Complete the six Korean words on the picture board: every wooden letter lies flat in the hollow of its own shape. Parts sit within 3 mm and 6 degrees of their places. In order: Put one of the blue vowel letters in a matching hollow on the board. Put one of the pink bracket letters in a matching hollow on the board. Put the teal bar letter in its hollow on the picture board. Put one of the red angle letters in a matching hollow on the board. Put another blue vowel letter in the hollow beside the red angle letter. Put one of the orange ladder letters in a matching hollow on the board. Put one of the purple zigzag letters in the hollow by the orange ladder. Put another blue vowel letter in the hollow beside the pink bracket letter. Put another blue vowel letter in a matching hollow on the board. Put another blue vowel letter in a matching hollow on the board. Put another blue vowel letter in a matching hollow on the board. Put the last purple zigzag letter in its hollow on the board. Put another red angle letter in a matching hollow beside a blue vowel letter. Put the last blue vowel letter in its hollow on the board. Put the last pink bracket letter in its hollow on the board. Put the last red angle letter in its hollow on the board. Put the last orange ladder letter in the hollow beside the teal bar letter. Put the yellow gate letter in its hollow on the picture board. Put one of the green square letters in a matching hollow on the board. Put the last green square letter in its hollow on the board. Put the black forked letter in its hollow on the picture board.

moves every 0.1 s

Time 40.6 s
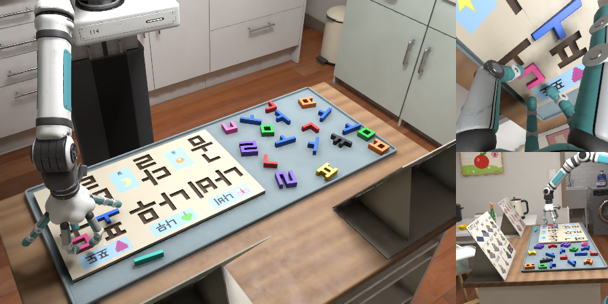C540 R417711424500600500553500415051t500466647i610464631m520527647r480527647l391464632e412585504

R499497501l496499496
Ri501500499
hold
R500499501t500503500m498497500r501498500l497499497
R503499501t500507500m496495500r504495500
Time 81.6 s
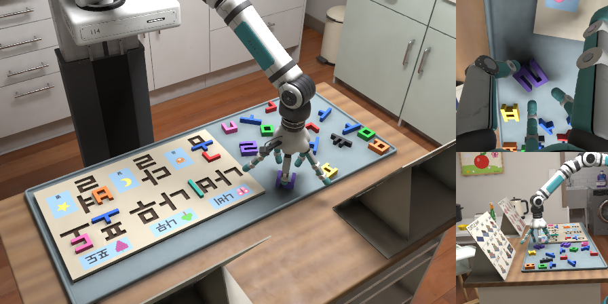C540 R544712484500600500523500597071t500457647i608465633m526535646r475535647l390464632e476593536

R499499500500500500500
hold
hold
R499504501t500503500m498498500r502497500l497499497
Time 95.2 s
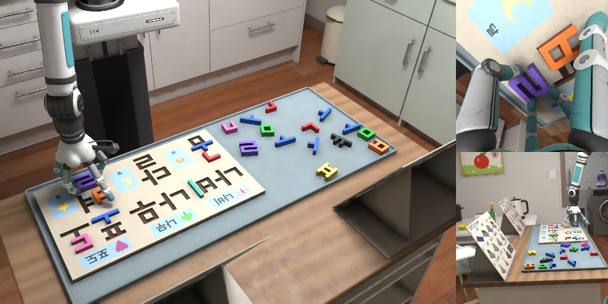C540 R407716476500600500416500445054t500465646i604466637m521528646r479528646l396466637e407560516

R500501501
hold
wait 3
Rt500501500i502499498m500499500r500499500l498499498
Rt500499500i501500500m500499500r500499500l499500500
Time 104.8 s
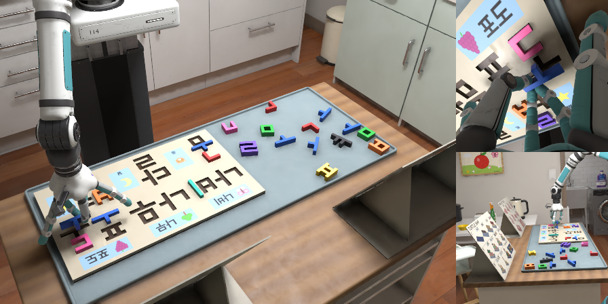C540 R414711440500600500445500584009t500487647i605466636m508510647r493510647l394465635e411572509

R496510496
R499506499
R500503500
hold
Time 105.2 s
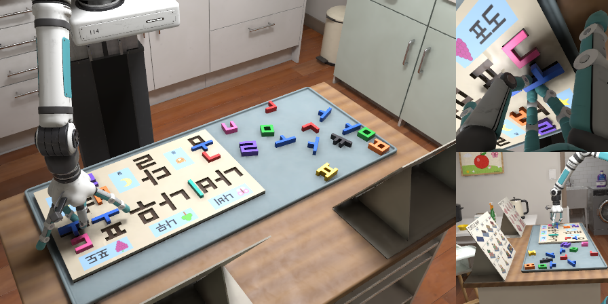C540 R414714439500600500446500584009t500487647i605466636m508510647r493510647l394465635e410575508

hold
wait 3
R501499502i504499497r500497498l500500501
hold
hold
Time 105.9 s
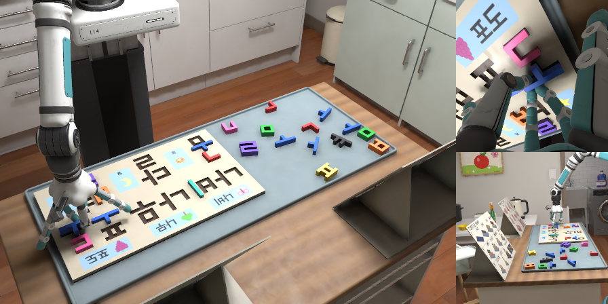C540 R414714439500600499446500584009t500487647i607465635m507510647r493510647l393465635e411575508

R500499501m500499499r501497499l499500499
hold
hold
R499499501499499499500
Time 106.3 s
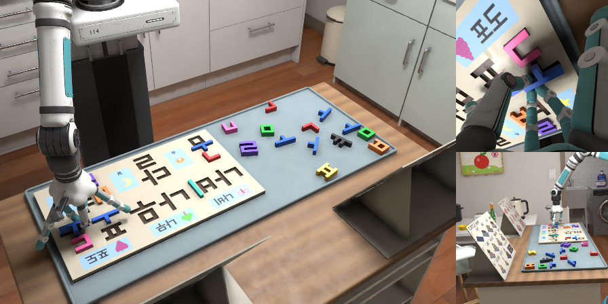C540 R414714439500600500446500584010t500487647i608465633m508511647r493510647l395466636e411575508

R499499501498497499500
R499500501
R499501501499499500500
R500503501
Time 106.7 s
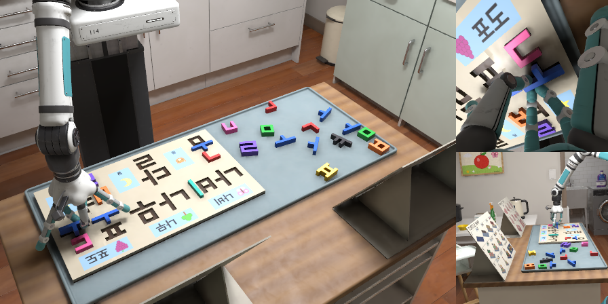C540 R414715439501600498443503582010t500487647i608465633m508511647r493510647l396466637e410575508

R500504501
R500504501
R499503501
hold
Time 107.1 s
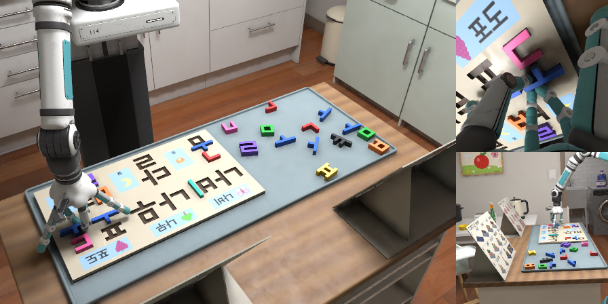C540 R414716439501600497443503582010t500487647i608465633m508511647r493509647l396466637e410576507

Rr502498499l496499496
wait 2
R500501501t500502499r501499499l498499498
Rt500501500m499500500r499500500l499500500
Rt500499500m500501500
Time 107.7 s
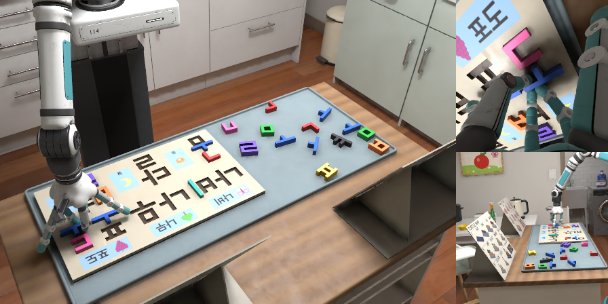C540 R414717439501600497443503582010t500487647i608465633m508511647r493509647l397466637e410576507

Rm501501500r499501500
Rt500499500m501501500
Rt500498500m501502500r498502500l501500501
R499496501t500494500m504505500r496505501l501500501
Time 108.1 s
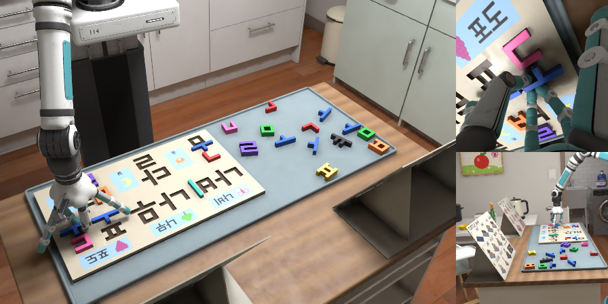C540 R414717439501600497443503582012t500486647i608465633m508512646r492510646l395466636e410576507

R500491501t500490499i502499498m507508500r493509500l496498497
R501484502500499500500t500494499i503499497m504505500r495507500l494498494
R503480503500498500500t500498500i504499497r498504500l495499496
R509480507500494500500r500501500l496499497
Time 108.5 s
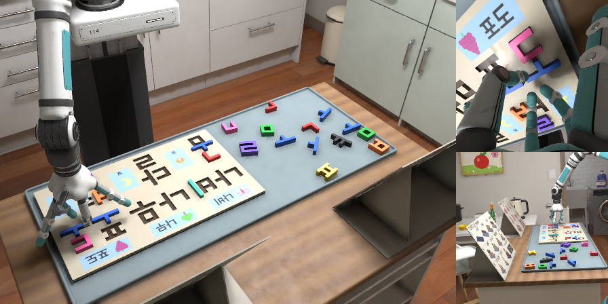C540 R415710440501600497441503581028t500478647i610464632m513518646r487518647l393465634e411572509

R517482512500489500500i503499497l496499497
R530488520500481501500m500499500l496499496
R540494528500474501500l496499496
R549498534500468501500l497499497
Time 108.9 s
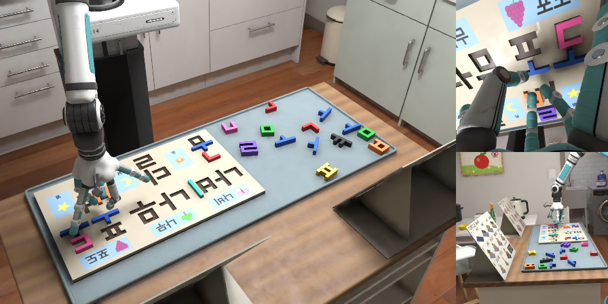C540 R430706449500600497418502558028t500478647i612464630m513517646r487518647l388464630e418565514

R554498537500465500500
R556499538501463500500
R556499538501462501500
R556499538500462500500
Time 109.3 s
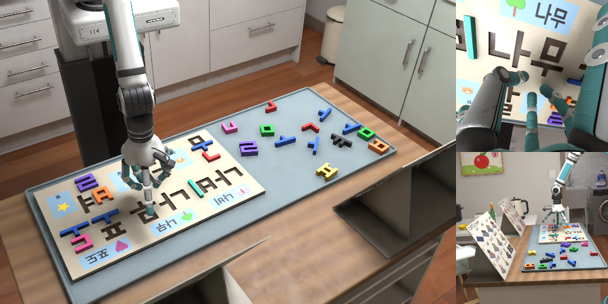C540 R455706466500600498400500504028t500478647i612463629m513517646r487518647l387464629e431560521

R555499539500462500500
R555500539501461500500
R556499537501461500500
R555499537501461500500
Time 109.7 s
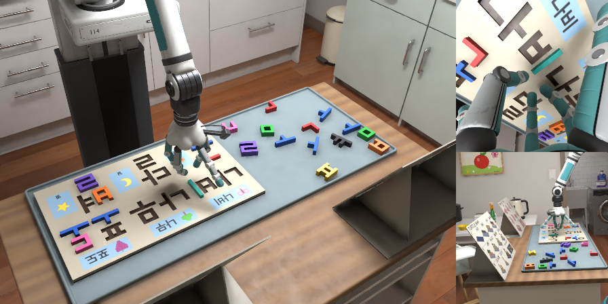C540 R480706482500600499415499447028t500478647i612463629m513517646r487518647l387464629e446559529

R555499538501461500500
R555499538501462500500
R555499538501462499500
R555500538501462499500
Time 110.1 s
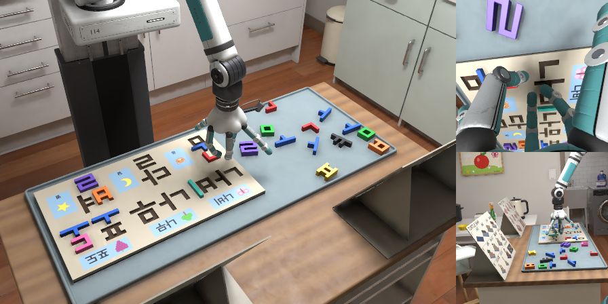C540 R506706498500600500459499409028t500478647i612463629m513517646r487518647l387464629e459560538

R555500537500462500500
R555502537500463500500
R553505537501464499500
R549507534501467499500
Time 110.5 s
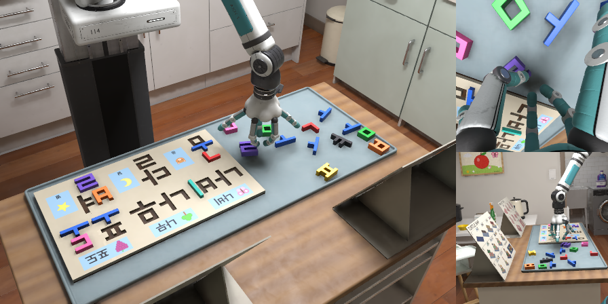C540 R530708514500600500514500401028t500478647i612463629m513517646r487518647l387464629e472567548

R543509529501472499500
R531509522500480499500
R520508515500487499500
R510505508500493500500
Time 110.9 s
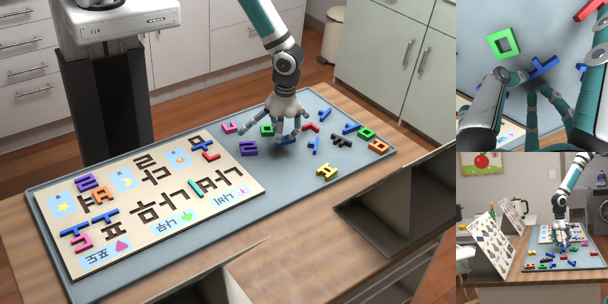C540 R543712522500600500541500409028t500478647i612463629m513517646r487518647l387464629e479574553

R503503503500497500500
hold
R499499500
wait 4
R498499500
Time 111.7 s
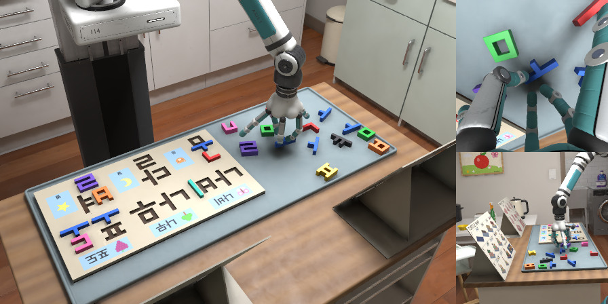C540 R544713523500600500542500409028t500478647i612463629m513517646r487518647l387464629e480576553

R497499500
hold
R499498500
hold
R499500500t500502500m499500500r501499500
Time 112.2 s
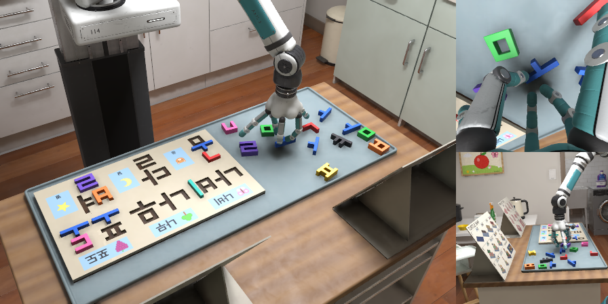C540 R544713522500600500542500409028t500478647i612463629m513517646r487518647l387464629e480576553

R498505500t500506500m497497500r503496500
R498510500
R499512501t500506500m497496500r503496500
R499510501t500506500m497496500r503496500
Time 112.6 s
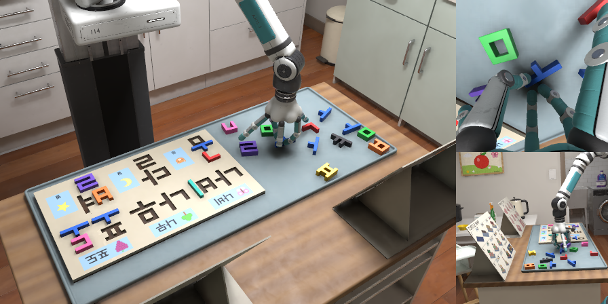C540 R543716522500600500542500409019t500484647i612463629m511515646r489515647l387464629e481579552

R499506501t500506500m497496500r503496500
Rt500506500m497496500r503496500
Rt500501499m497496500
R499499500t500504497i499500501m499498498r501498498l501500501
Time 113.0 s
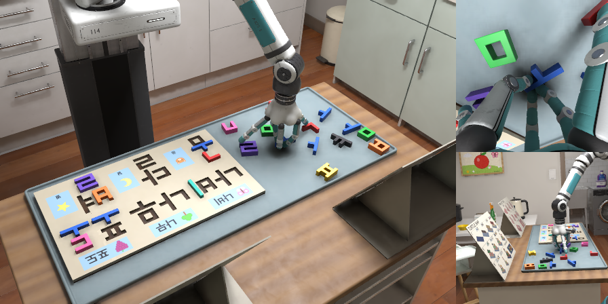C540 R543718523500600500542500409010t500488648i612463629m508511648r492512648l387464629e482580552

Ri497501503r501498498l504501503
Rt500504498i496501504m500499498l505501504
R499495500i497501502l505501504
R498491500
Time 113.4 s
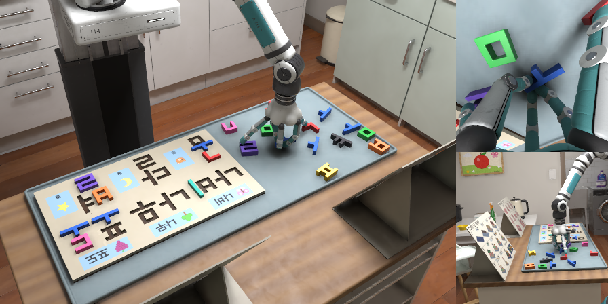C540 R544719522500600500542500409010t500489647i610464632m508512646r492512647l391465632e482580552

R498485500
R496481498500498500500
R490479492500494500500r500498499l501501501
R481480485501488500500
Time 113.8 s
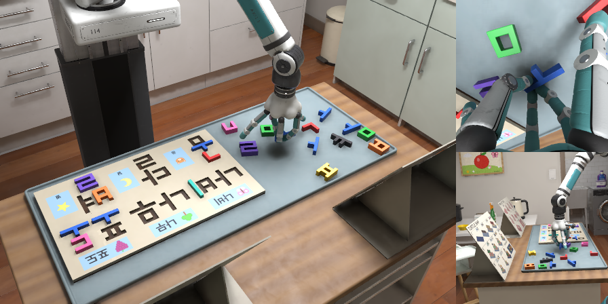C540 R542711521500600500546500411010t500489647i605466636m508512646r492512647l394465634e479574552

R470484475501481500500
R461489466500475500500
R454495460500470500500
R450498457500468500500
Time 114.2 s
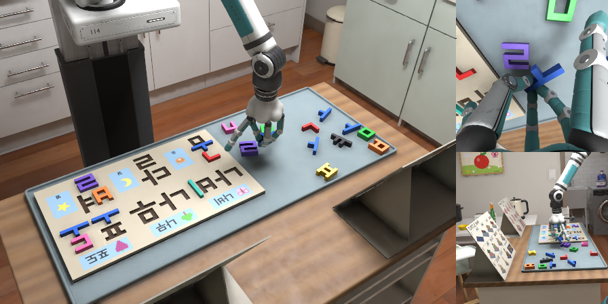C540 R526706507500600500575500434010t500489647i605466636m508512646r492512647l394466635e470567545

R448499455500467500500
R449499455499466500500
R449499455499467500500m501498499r500497499
R448499455499467501500
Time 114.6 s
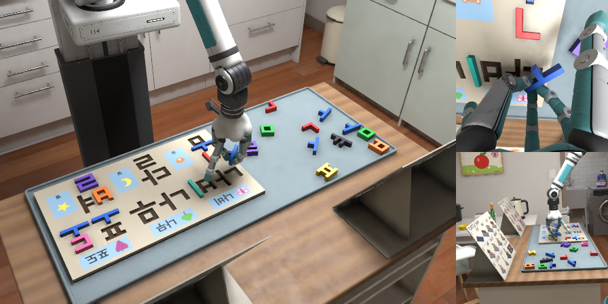C540 R503706487501600500597499478011t500489647i604466636m508512646r492512647l394466635e458564534

R448499455499467501500
R449500456500467500500
R451503458500468500500
R455506460499470501500
